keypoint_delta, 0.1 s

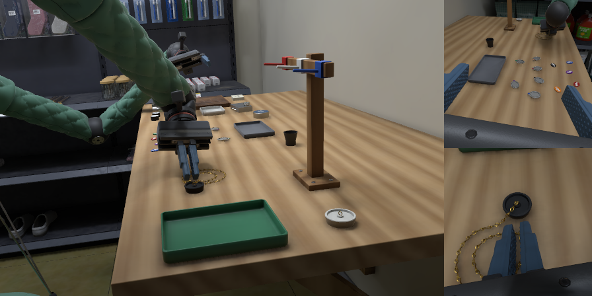R -80 260 748, 16 61 -77, -95 -12 -29, 7. L -111 102 1379, 31 21 -93, -94 21 -26, 110. Camera 281, -2 27 96, 100 7 0

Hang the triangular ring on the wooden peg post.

R496489493524513518484512504 L500500500501500500500500500
